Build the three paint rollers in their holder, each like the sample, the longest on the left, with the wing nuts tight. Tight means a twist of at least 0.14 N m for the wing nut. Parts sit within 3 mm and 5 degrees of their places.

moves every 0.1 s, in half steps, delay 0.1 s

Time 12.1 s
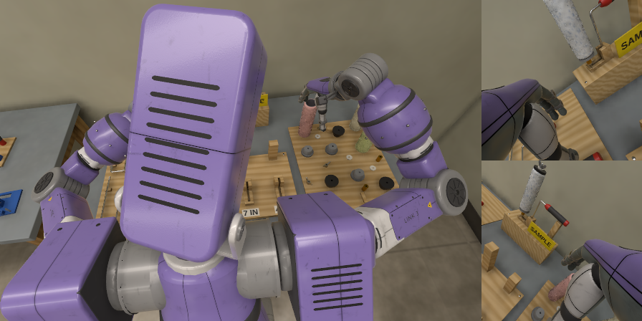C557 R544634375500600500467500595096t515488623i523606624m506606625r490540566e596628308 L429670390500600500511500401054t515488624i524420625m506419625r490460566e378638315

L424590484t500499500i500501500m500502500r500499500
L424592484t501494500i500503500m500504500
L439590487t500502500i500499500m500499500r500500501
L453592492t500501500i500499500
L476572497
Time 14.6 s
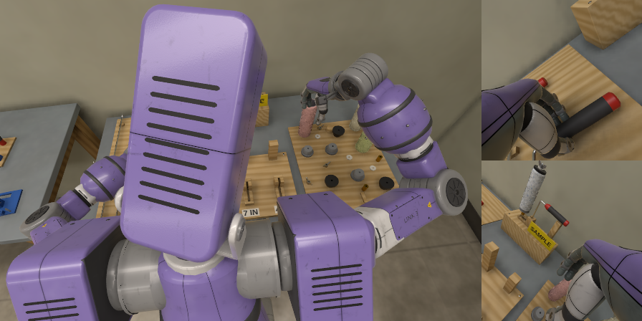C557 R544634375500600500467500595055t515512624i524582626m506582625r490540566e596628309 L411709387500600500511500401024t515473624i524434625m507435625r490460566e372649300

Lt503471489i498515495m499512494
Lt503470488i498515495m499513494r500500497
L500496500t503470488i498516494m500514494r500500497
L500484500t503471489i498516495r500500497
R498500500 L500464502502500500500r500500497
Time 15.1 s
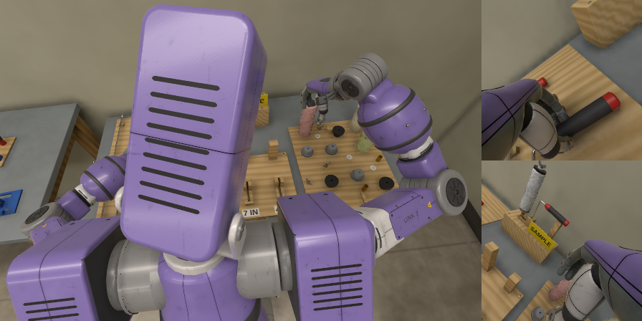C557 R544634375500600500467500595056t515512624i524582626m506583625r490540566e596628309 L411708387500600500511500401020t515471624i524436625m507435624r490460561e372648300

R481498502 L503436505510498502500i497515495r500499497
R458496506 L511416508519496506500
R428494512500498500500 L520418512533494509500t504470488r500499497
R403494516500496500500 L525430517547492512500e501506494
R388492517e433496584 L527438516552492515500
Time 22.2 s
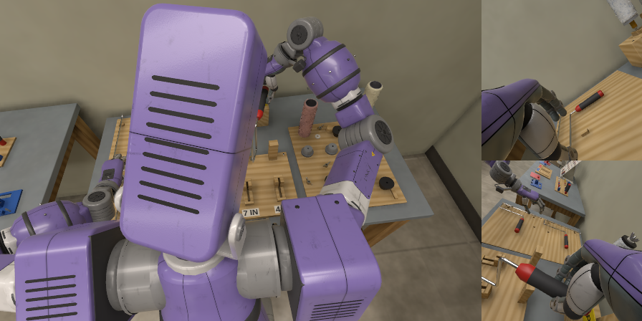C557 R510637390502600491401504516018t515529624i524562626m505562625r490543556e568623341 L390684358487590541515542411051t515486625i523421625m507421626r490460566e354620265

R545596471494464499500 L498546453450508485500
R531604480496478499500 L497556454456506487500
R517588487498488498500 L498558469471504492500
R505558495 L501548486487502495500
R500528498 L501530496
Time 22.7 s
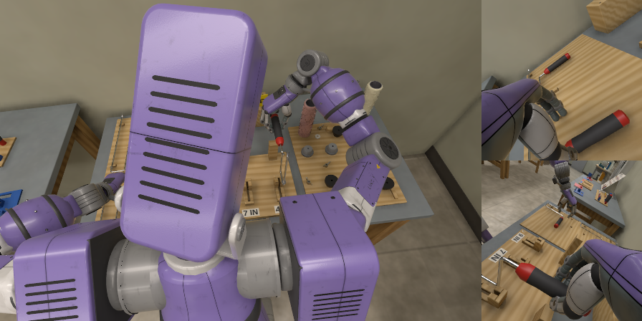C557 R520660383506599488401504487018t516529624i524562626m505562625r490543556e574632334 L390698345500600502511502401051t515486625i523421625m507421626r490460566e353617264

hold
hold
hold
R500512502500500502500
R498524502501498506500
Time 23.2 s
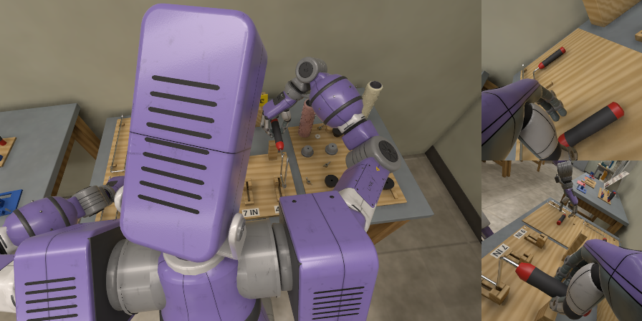C557 R520664383506599489401505487018t516529624i524562626m505562625r490543556e574634333 L390702345501600500511500401051t515486625i523421625m507421626r490460566e354619265

R498526502
R500520502
R500520500
R498518500
R500518500
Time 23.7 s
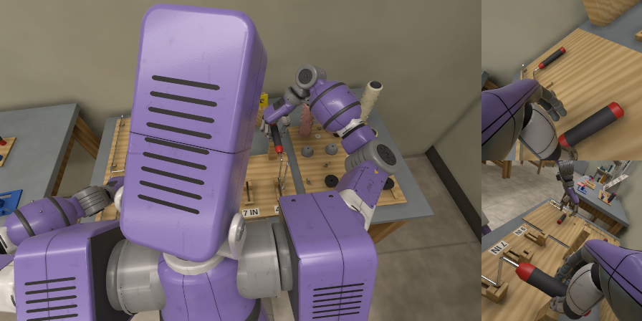C557 R520671383504599489401502486018t516529624i524562626m505562625r490543556e574637332 L390702345501600500511500401051t515486625i523421625m507421626r490460566e354619265

R500522500
R500526500
R500526498
R500526500i496482493m500487494
R500526500
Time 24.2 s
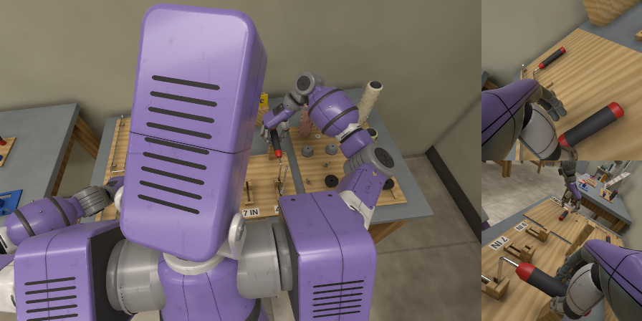C557 R520676383504599489401502486018t516529624i524562626m505562625r490543556e573639331 L390702345501600500511500401051t515486625i523421625m507421626r490460566e354619265

R498526500
R500522500
R500514500
hold
hold
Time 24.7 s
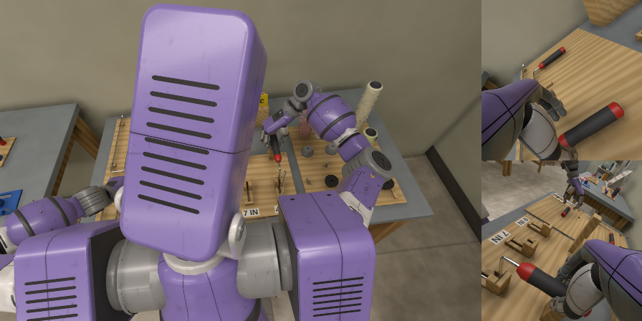C557 R520682383504599489401502486018t515529624i523562626m506561625r490543556e573642330 L390702345501600500511500401051t515486625i523421625m507421626r490460566e354619265

Rt501516495i499491497m500493497 L500512500500500502500t500495500i500505500m500506500
Rt500501500i500500501m500499500 L500522500
Rt500499500i500501500m500501500 L498526502t500495500i500505500m500506500
Rt500499500i500502500m500502500 L498526502t500495500i500505500m500506500
Rt500499499i500502499m500503500 L500522500t500495500i500505500m500506500
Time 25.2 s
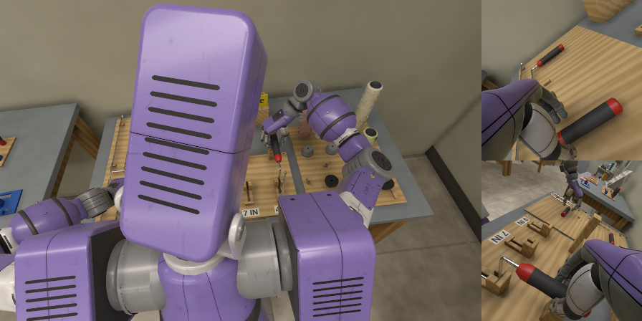C557 R520682383504599489401502486022t515526624i523563626m506562625r490543556e573642330 L390706345500600500511500401040t515481625i523426626m507427626r490460566e354623266

R500498500t500499500i500503500m500503500 L500518500t500495500i500505500m500506500
R500480500t500493500i500509500m500510501r500499504 Lt500495500i500505500m500506500
R496454499500502500500t500488500i500513500m500515500r500497506 L500504500t500495500i500505500m500506500
R482426500500508500500t500487500i501515499m500516500r500498508 Lt500495500i500506500m500501500
R462406504502518498500t500492500m500510500e501464516 Lt500494500i500506500m500500499
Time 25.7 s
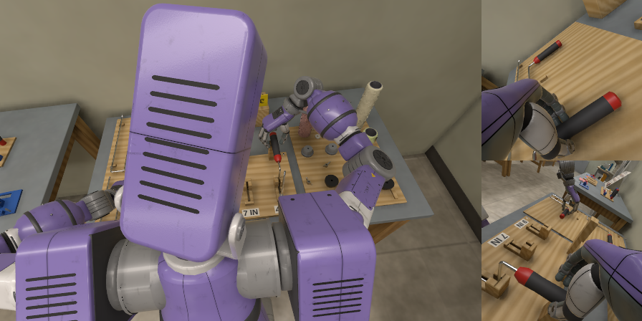C557 R519676383504599489401502487044t515517624i523575626m506576625r490541560e573639332 L390709345500600500511500401024t515474625i523434626m507436626r490460566e354624267

R433408508502532498500r500500504 Lt500498500i500501500m500503499
R408422509504542499500i500501500 Lt501488497i499506498m499509497r500500499
R394432510504548499500 Lt502476492i498512496m499514495r500500497
R391432512506552499500 Lt503468487i498516494m499517493
R394432510506552501500 Lr500500497
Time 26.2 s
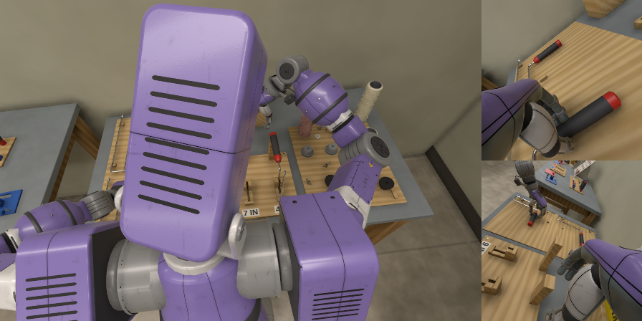C557 R500656385502600491402504517057t515511624i524582625m506582625r490540565e568633338 L390709345500600500511500401021t515472625i523437626m506437626r490460565e354624267

R396430509506552501500 Lt503469487i498516494m499517492r500500497
R398430509506552499500
R396428509506552499500 L500496500r500500497
R398428509506554501500 L500482500
R404430509506554499500e406434529 L502464502m498517493r500499497
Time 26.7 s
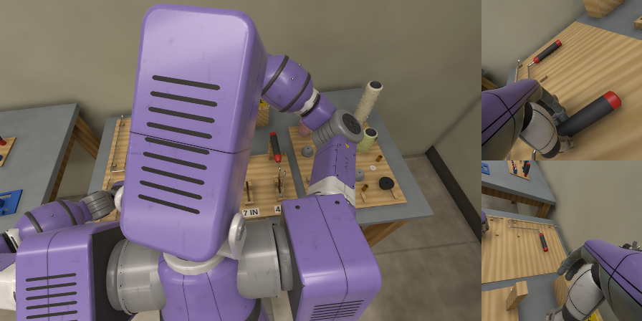C557 R469635388500600496424503565057t515511624i524582625m506582625r490540566e546621350 L390709345500600500511500401019t515471624i523437625m508437625r490460560e354623266

R409430505506552499500e402428520 L507438514508500502500
R418438503504546499500 L515418528517498506500
R436452503504536501500 L529416555533494509500r500499499
R458470504504524501500e451458498 L543430576545492511500
R481484504502512500500e478470497 L553432587552492515500e514562550
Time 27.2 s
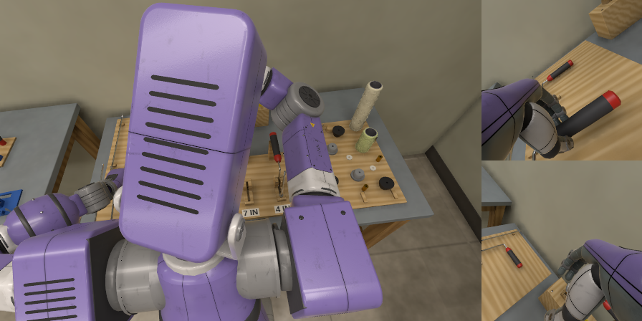C557 R449620390500600499454501589057t515511624i524582625m506582625r490540566e525607353 L393693352496599513513514402019t515471624i523437625m507437626r490459557e354621266

L556430583554492515500r500499499
L556428575554492515500
L556426565554492513500
L556420555554492513500
L560416547556492516500e549568559
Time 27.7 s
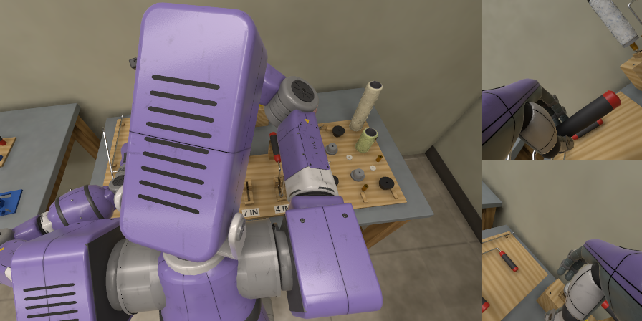C557 R447618390500600500459500591057t515511624i524582625m506582625r490540566e523603353 L408671376480577561515564424019t515471624i523437625m507438626r490457556e363643283

L562414535556492516500e553562558
L565412524554492515500e558554557
L568412516554492515500e562550556
L569414510554492515500e564540556
L568416506552492513500e564532554
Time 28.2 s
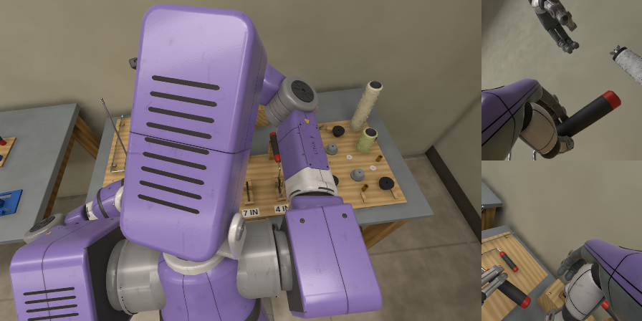C557 R447618390500600500459500591057t515511624i524582625m506582625r490540566e523603353 L423649384467540585509591460019t515472624i523437625m507438626r490457556e375655296

L561422502549494512500e557520551
L547442500537494510500e543510540
L533460499525496507500
L516480499513498505500
L506494499
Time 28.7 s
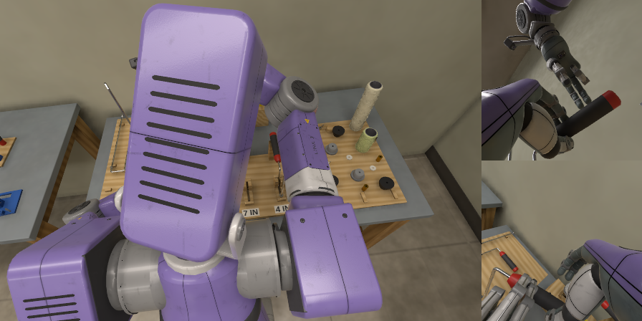C557 R447618390500600500459500591057t515511624i524582625m506582625r490540566e523603353 L437629385459501591500600499019t515472624i523438625m507438626r490457556e389660308

L500498500
hold
R500502498t500503500i500497500m500497500
R500514498500502498500t500506500i500495500m500495500
R502528498i500495500
R502536498500502498500t500505500i500495500m500495500
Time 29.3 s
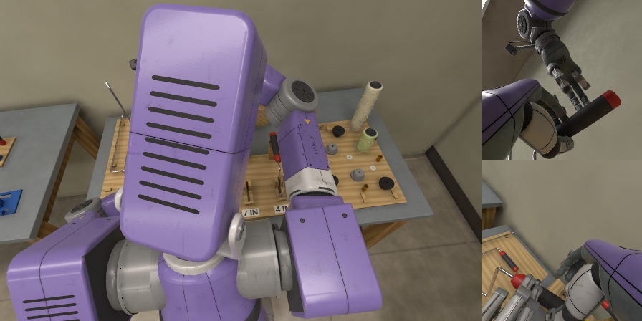C557 R447620390501600500460500591049t515515624i524579625m506579625r490540566e523605353 L438629385459500591499600500019t515472624i523438625m507438626r490457556e389660308

R503536496500502500500t500504500i500495500m500495500
R500528498t500504500i500496500m500495500
R500522500t500504500i500496500m501495500
R500512500t500504500i500496500m501495500
Rt500504500i500496500m500495500
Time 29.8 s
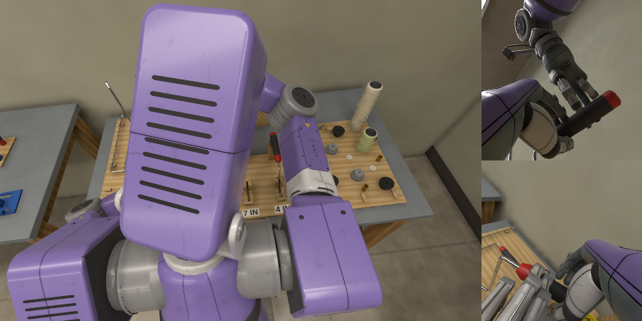C557 R447627390501600500461500592037t515520624i524572625m506572625r490540566e525609353 L438629385459500591499600500019t515472624i523438625m507438626r490457556e389660308

Rt500504500i500496500m500495500
Rt500504500i500496500m500495500
Rt500504500i500496500m500495500
Rt500504500i500496500m500499500
Rt500502500i500496500m500501500
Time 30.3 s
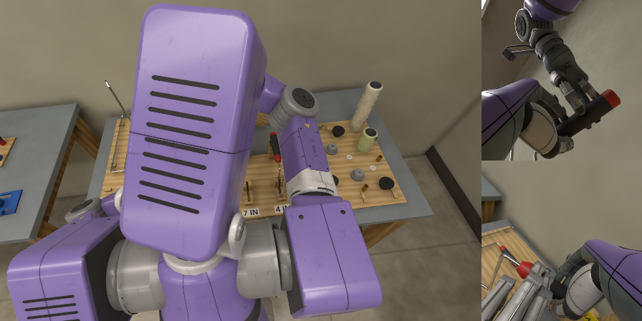C557 R447628390501600500461500592024t515526625i524566625m507565626r490540566e525609353 L438629385459500591499600500019t515472624i523438625m507438626r490457556e389660308

Rt500505499i500498500m500496499
Rt501517495i499493498m499489496r500500498
Rt502528490i498487495m499485494r500500497
Rt503530488i498485494m499485493
Rt503530488i498485495m499484493r500500497
Rr500500497 Lt502475492i499511497m499512495
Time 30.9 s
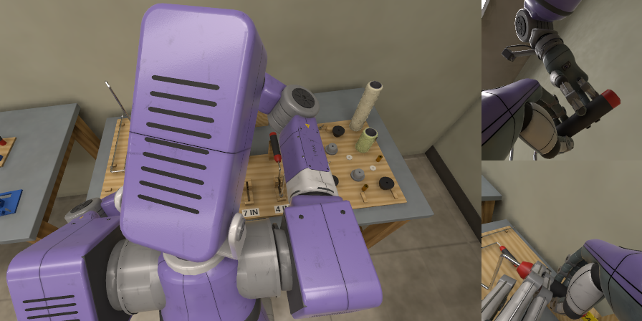C557 R447628390501600500460500592020t515529624i524564625m506564625r490540562e525609353 L438629385459500591499600500019t515472624i523438625m507438626r490457556e389660308

R500500498 L500500498t500491498i500504499m500504499
Rr500501497 Lt500501500i500499500m500499500
Lt500501500
Lt500501500i499498500m500498500
Rr500501498 Lt500501500i500497500m500498500
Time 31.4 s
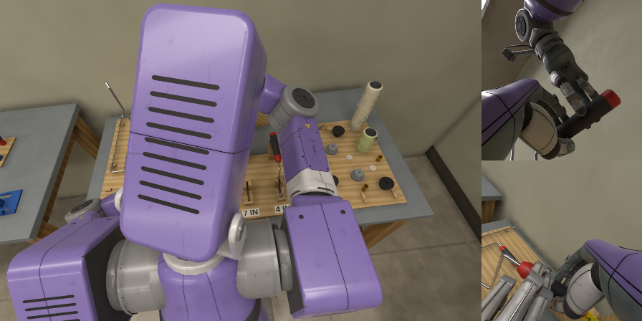C557 R447628389501600500460500592020t515529624i524564625m506564625r490541558e525609353 L438629385459500591499600500024t515475625i523436625m507436626r490457556e389660308

Lt500504499i500494500m500493500r500501502
Lt500509499i500489500m500489499r500501505
Rr500501499 L501500496t500513499i500487500m499487499r500501505
L508500479t500509500i500491500r500501506
L517500457t500503500r500501505
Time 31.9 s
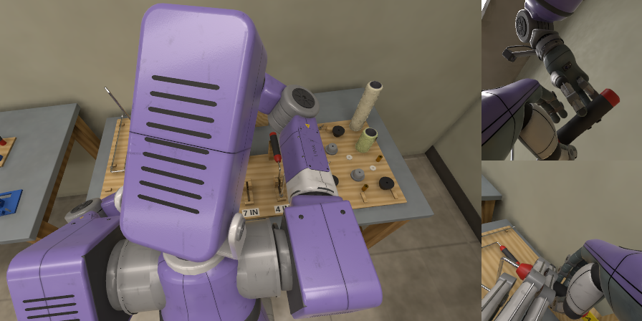C557 R447628389501600500461500592020t515529624i524564625m506564625r490543556e525609353 L438629383459500591499600500051t515487624i523422625m506422625r490459562e389661308

L522502423t500499500r500501504
R504498499 L508506402498502500500t500498500e487516465
R522494505500494500500 L456512415492502498500r500500501e444492443
R546488514500488500500 L404518441488502498500e404458421
R579482521498478502500 L375524462487502495500e387428407
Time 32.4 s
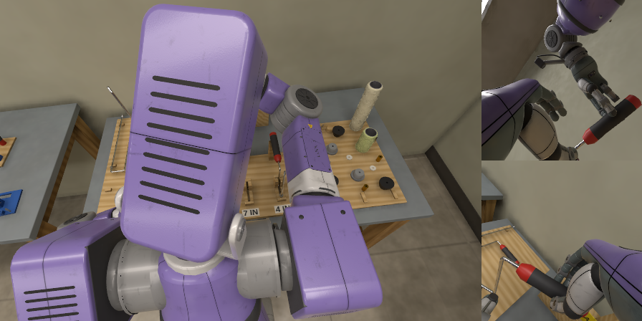C557 R452627391501600500457500590020t515529624i524564625m506564625r490543556e529610353 L431631363460505592501600495051t515486624i523421625m506421625r490460566e378660295

R604478522498466502500 L372528477485502495500e395406407
R611482515498456502500 L379538503477504493500
R597488504498448502500 L391550532467504491500
R573496493495444503500 L417562566459506489500
R556500485495444503500 L438570591453506488500
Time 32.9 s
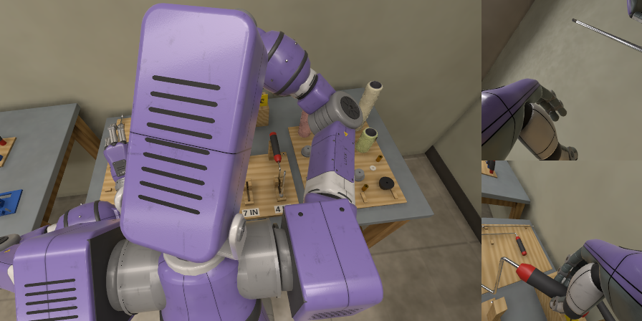C557 R475623393500600499428500569020t515529624i523564625m506564625r490543556e549613350 L404642365465526590505596474051t515486624i523421625m506421625r490460566e360640277

R543506480496444501500 L454574605450508485500
R534512476498444502500 L461574606450508485500e503490535
R526516473498444502500 L464576605448510485500
R527526471496446501500 L464576603448510485500
R528544471496446501500e512524492 L464578603446510485500
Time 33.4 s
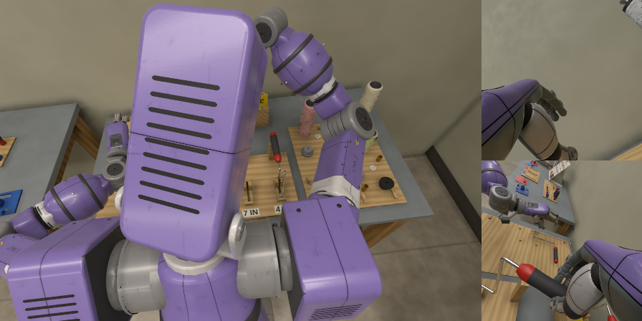C557 R486627386498600496402499519020t515529624i523564625m506564625r490543556e557619347 L391666394478571567513570430051t515486624i523421625m506421625r490460566e360635285

R528568471496448501500e515536489 L465576599446510485500
R523590476496460501500e516548483 L469572592448512485500
R516604481496474499500 L471570588448512485500
R510586490498486500500 L476568577456510487500
R505558495 L481570563466508489500
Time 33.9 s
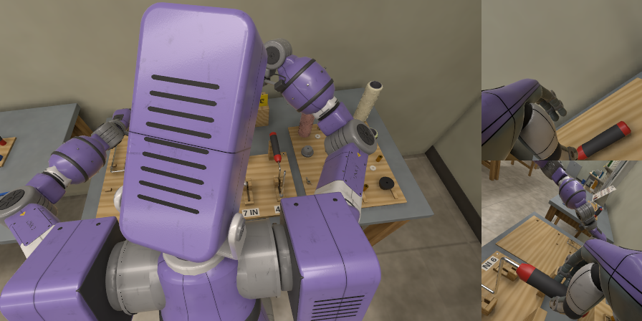C557 R491648380500600493401499487020t515529624i523564625m506564625r490543556e561629343 L384686414493595531513532406051t515486624i523421625m506421625r490460566e367633303

R500532498 L484566548475504493500
R500514498 L492554527486502497500
Rt502529488i498484494 L498540510
L500520502
hold
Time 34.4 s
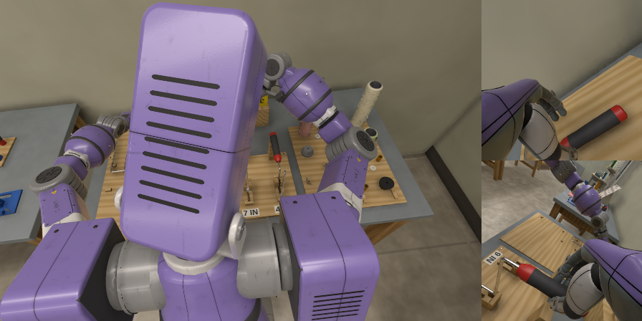C557 R492654380499600493401498487020t515529624i524564625m506564625r490543556e562634341 L381701422499599515511515402051t515486624i523421625m506421625r490460566e380634319

hold
hold
R498510502496498499500
R496522501494498499500
R496526501
R500520500
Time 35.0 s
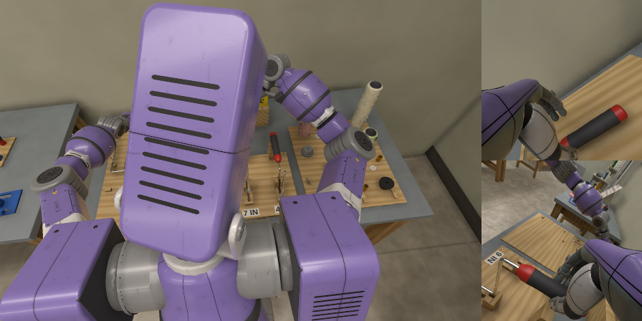C557 R491657380500600491401498486020t515529624i524564625m506563625r490543556e561635341 L381701422498599516511516402051t515486624i523421625m506421625r490460566e381634319

R502518500 L500500500
R500516500
R500520500
R500522498
R500524498
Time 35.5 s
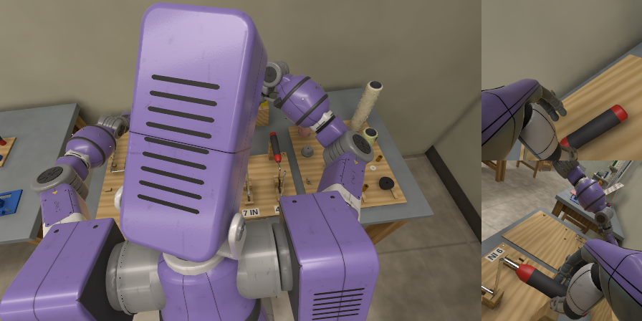C557 R491661380500600491401498486020t515529624i524564625m506563625r490543556e561637340 L381701422498599516511516402051t515486624i523421625m506421625r490460566e381634319

R500526500
R500528500
R500526500
R500524500
R500522500
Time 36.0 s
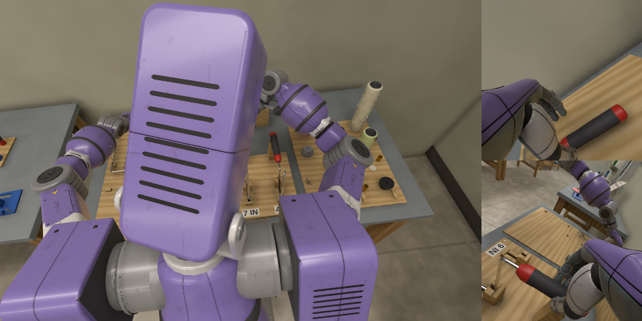C557 R491669380500600491401499486020t515529624i524564625m506563625r490543556e562641338 L381701422498599516511516402051t515486624i523421625m506421625r490460566e381634319

R500512500
hold
hold
R500500500t502523492i498488496m500489495 L500512500t500497500i500503500m500502500
Rt501508498i499496499m500496499 L500524500t500495500i500505500m500505500
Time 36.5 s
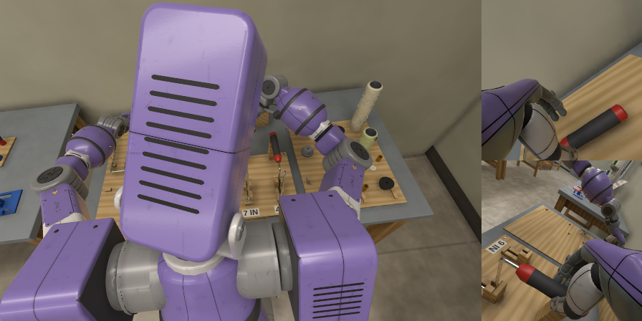C557 R491672380500600491401498486020t515529624i524564625m506563625r490543556e562642338 L381701422498599516511516402051t515486624i523421625m506421625r490460566e381634319

Rt500499500i500501500m500501500 L502530500
Rt500499500i500501500 L502528500t500496500i500505500m500505500
Rt500499500i500502500m500502500 L500522500t500496500i500505500m500505500
R500496500t500499500i500502500m500502500 L500518500i500505500m500505500
R500480500t500495500i500506500m500506500r500499502 L500510500t500497500i500505500m500505500
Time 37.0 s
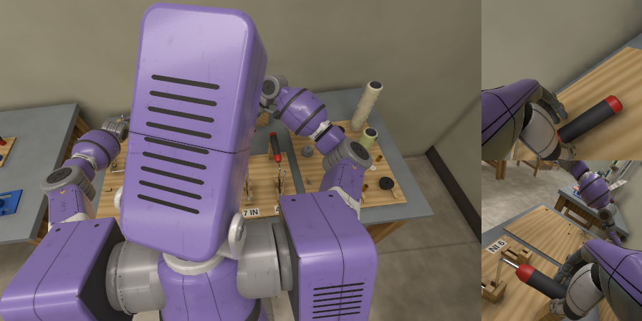C557 R491672380500600491401499486025t515526624i523566625m506566626r490543556e561642338 L382708422498599516511516402036t515479624i523429625m506428625r490460566e384638321

R498458502500502500500t500490500i500511500m500511500r500499505 L500504500t500497500i500505500m500504500
R487428503500510500500t500486500i500515500m500515500r500499505e498464518 Lt500496500i500505500m500504500
R472406506500520498500i500510500r500499506 Lt499496500i500505500m500505500
R453408511502534498500r500499505 Lt499496500i501500500
R436422513502544498500r500499504 L498500500498500500500t500496500i500499500m500505500
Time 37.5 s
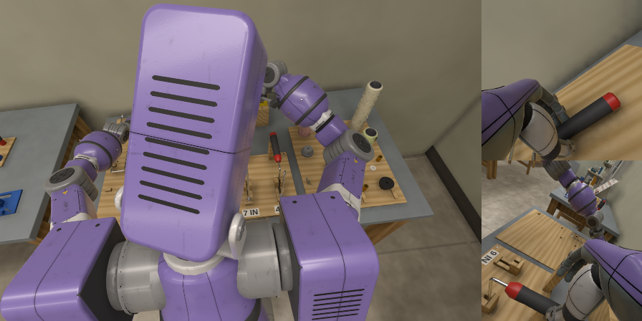C557 R487655381500600491400500497055t515512624i523581625m506582626r490541563e559633343 L382709422498599516511516402025t515475624i523435626m506435625r490460566e385639321

R429432516502550498500i500501500 Lt500496499i500503499m500502499
R429436516504552499500 Lt501485496i499510498m500508497r500500498
R432438514504552499500 Lt502474491i498515496m500513494r500500497
R436438515504552499500 Lt503471489i498515495m499514493
R437436516505552497500 Lt503470488i498516494m499515493r500500497
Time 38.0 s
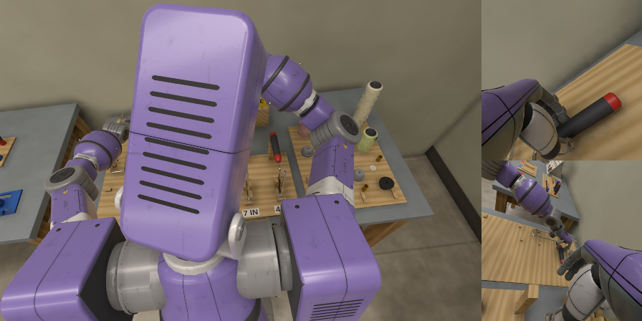C557 R471639385499600494407501537057t515511624i523582625m506583626r490540566e551625348 L381709422498599515511515402021t515472624i524437625m507437625r490460564e385639321

R440436514505552497500 L500498500r500500497
R442436512504552499500 L500486500e492486500
R445436511504552499500 L502470500502500500500r500499497
R449440510504548499500 L506442499506500501500
R454444507504544499500 L513422495510498502500
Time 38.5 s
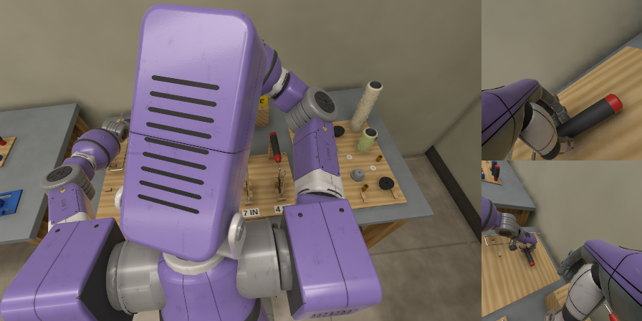C557 R453620389499600498439501579057t515511624i523582625m506583626r490540566e530607353 L382705422498599516511516402020t515472624i525438625m507437625r490459559e381635319

R466460505502534498500 L525420489519496506500r500499498
R479474504502522498500e471466494 L540428486531494509500
R489486502502512498500 L550432484539494510500
L555426483547494512500r500499499
L557426479549494512500
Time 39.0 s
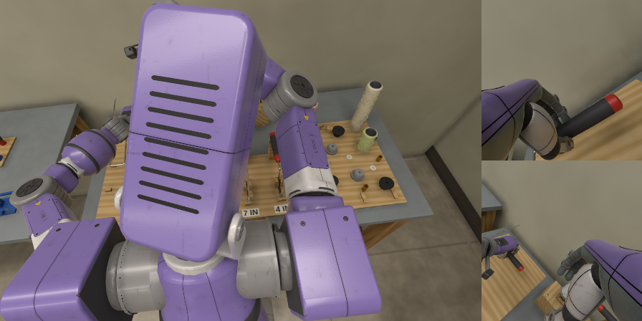C557 R446612390501600500459500591057t515511624i523582625m506583626r490540566e521599352 L391684420489591541513542410020t515472624i525438625m507437625r490458557e371637308

L559424473549492512500e497536473
L561424470549492512500e504532482
L565420464550492515500e511532488
R500498500 L564420458550492515500e517534495
L565422454549492512500e520532500
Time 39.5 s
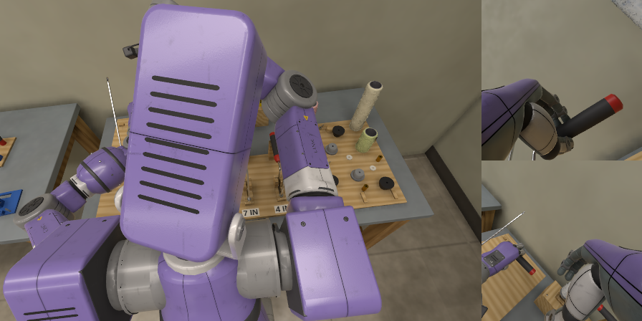C557 R447612390501600500459500591057t515511624i523582625m506583626r490540566e521599352 L405664413477565572511576436020t515472624i525438625m507437625r490457556e372644303

L568422449548492514500e525534505
L568422447548492514500e530532512
L569426443548492514500t504470489e533530517
L568428441548492514500e537528520
L566430440546492514500e538524522
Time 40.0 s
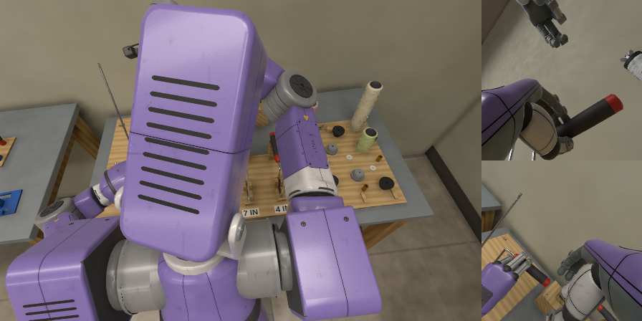C557 R447611390501600500459500591057t515511624i523582625m506583626r490540566e521599352 L423638398465519592503598481020t515472624i525438625m507437625r490457556e380653305

L563434444542492513500e538520524
L553446454534494511500e534512523
L540462467525494509500
L524480483515496505500t505469488m499514494
L511492494
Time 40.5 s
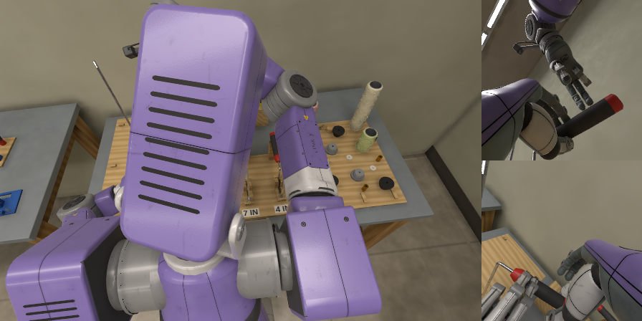C557 R447611390501600500459500591057t515511624i523582625m506583626r490540566e521598352 L436623386460488591495599511020t515472624i525438625m507437625r490457556e386656310

L502498500
hold
hold
R500516502500500502500t500506500i500495500m501495500
R500530502499500504500
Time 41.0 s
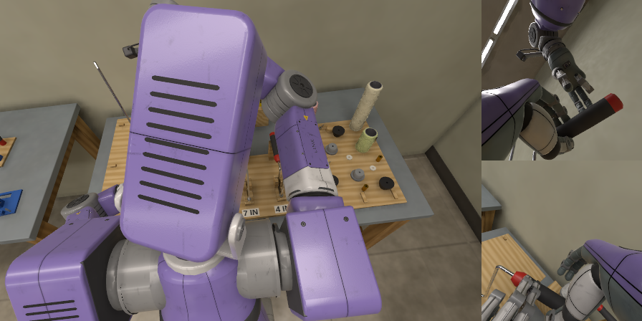C557 R446613391500600500459500591055t515512624i523581625m506582626r490540566e521599352 L437622385460485590494599514020t515472624i525438625m507437625r490457556e388657310

R500536502497500504500i500495500m500495500
R498534500t500504500i500495500m500494500
R498528500t500504500i500495500m500494500
R500522500t500504500i500495500m500494500
R500512500t500504500i500495500m500494500
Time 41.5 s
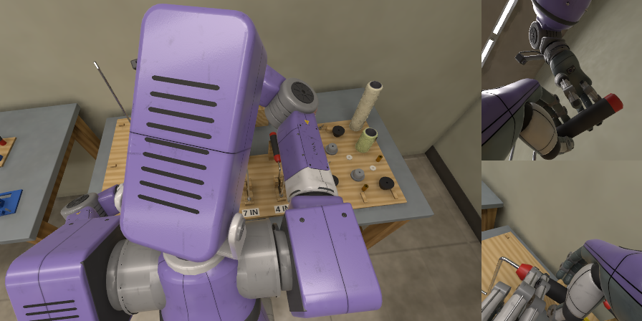C557 R446620391498600499459500591040t515519624i523573625m506573626r490540566e523604353 L437622385460485590494599514020t515472624i525438625m507437625r490457556e388657310

Rt500504500i500495500m500494500
Rt500504500i500495500m500494500
Rt500504500i500495500m500494500
Rt500504500i500495500m500499499
Rt500505500i500495500
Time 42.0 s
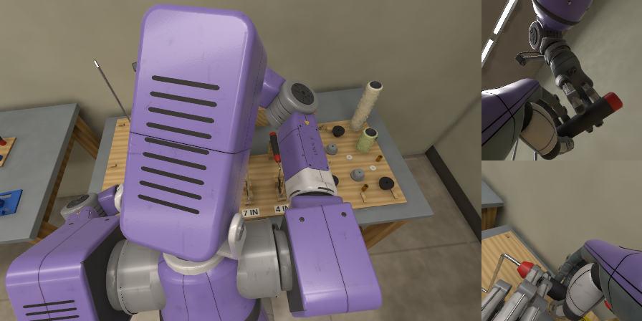C557 R446621391498600499459500591025t515525624i524565625m506565626r490540566e523606353 L437622385460485590494599514020t515472624i525438625m507437625r490457556e388657310

Rt500505500i501500500
Rt500501500i500498500m500499500
Rt501511497i499492498m500493498r500500499
Rt502522492i498485495m499488495r500500497
Rt503530488i497482494m499485494
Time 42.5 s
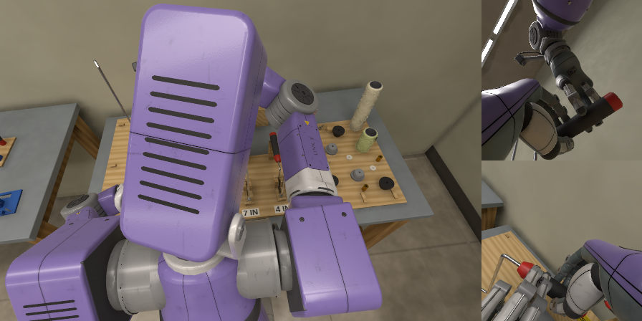C557 R446621391498600499459500591022t515528624i524565626m507565625r490540565e523605353 L437622385460485590494599514020t515472624i525438625m507437625r490457556e388657310

Ri497483494r500500497 Lt506469488
Ri497482494r500500497 Lt504476492i497512496m499511495
Rm499486494 L500500500t501492498i499504499m499504499
R502500498r500501497 L500500498t500501500i500499500m500499500
Lt500501500i501499500m500499500
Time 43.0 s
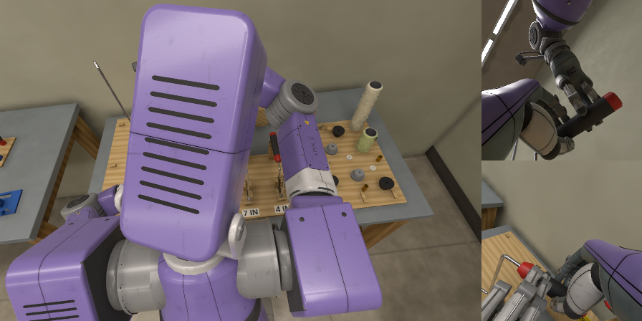C557 R446621391498600499459500591020t515529624i523564626m506564625r490541560e523606353 L437622385460485590494599514022t516474624i525437625m507437625r490457556e388657310

Lt500501500i500498500m500498500
R500500500r500501497 Lt500501500i500497500m500497500
Lt500504500i500494500m500494500r500501501
Lt499509500i500489500m500489500r500501505
L503500496t499513499i499487500m500487500r500503506
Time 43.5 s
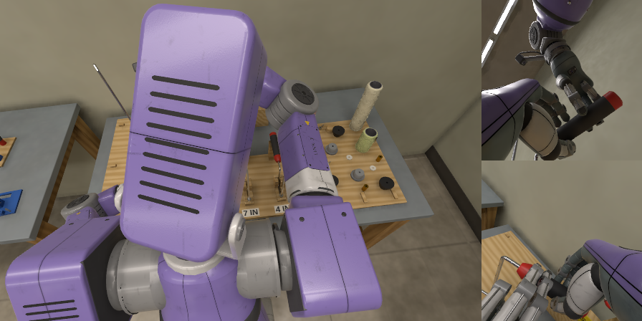C557 R446621391499600499459501591020t515529624i523564626m506564625r490542556e523606353 L437622385459485590494599514035t516480624i525430625m507430625r490458558e388657310

L510502480t499508500r500502507
L517508457t500502500r500501505
L517520428496502499500m499499500e495518474
R504498499 L507532409490502498500e482518459
R520498504 L458544436480504496500r500500501e448498438
